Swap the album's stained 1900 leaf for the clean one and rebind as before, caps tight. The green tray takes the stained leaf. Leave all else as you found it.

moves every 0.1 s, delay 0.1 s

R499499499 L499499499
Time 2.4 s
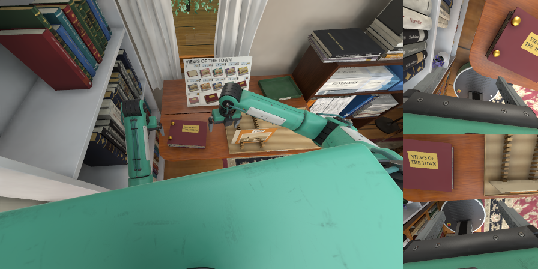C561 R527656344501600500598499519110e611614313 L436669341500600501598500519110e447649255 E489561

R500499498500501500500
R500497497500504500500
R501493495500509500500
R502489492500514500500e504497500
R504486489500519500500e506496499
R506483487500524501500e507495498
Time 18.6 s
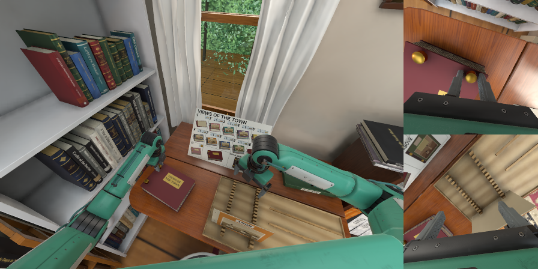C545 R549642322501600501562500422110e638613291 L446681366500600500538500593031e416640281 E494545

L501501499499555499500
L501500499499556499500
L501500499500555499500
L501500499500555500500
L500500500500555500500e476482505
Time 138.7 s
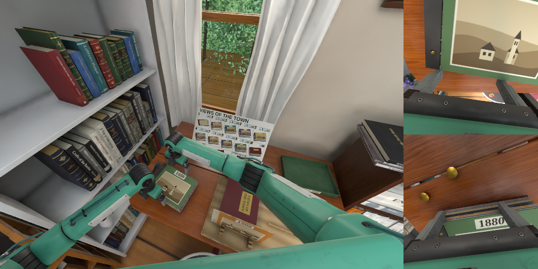C545 R472683365499600497586500450110e556623318 L448683326502600504586500450110e387635258 E494545

R496484492 L505482506
R496486492 L505483506
R495492492 L505489506
R495497492
hold
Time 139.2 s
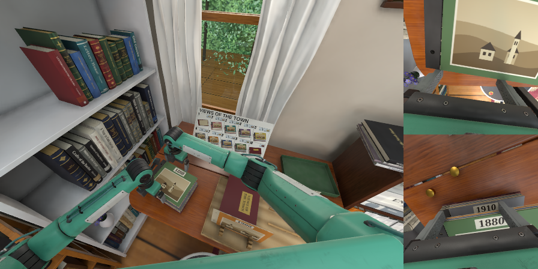C545 R472676365499600497586500450110e558621320 L448676326502600504586500449110e386634260 E494545

L506498505
R499500492497501501500 L508498506503500499500
R516499494497506501500 L519497512503505499500
R535498497497512502500e513507496 L532496519503510499500
R548499499497515502500e523509494 L542495524503514498500
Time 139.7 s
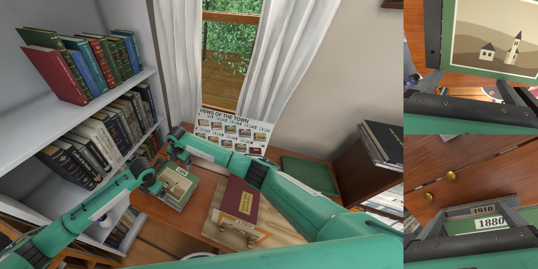C545 R478675366499600497584500445110e561621320 L452676328502600504583500445110e388634262 E494545

R551500499497516502500e525508494 L545496525503515498500
R551500499497516502500e525506493 L546497526503515498500
R550501499497516502500e524505492 L547498526502515498500
R549501498498517502500e524504492 L547498525502515497500
R549501496498517502500e524505490 L548498524502516497500
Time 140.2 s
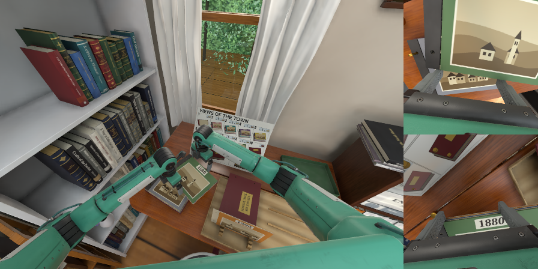C545 R507675368498600497565500424110e584626314 L471675339503600502565500424110e402635278 E494545

R548501493498517502500e524505488 L549497521502516497500
R549501490498518503500e525505485 L550497518502517497500
R549501485498519503500 L552498514502518497500
R548502481498519503500 L552499510502518497500
R544502479499519503500 L551500507502517497500
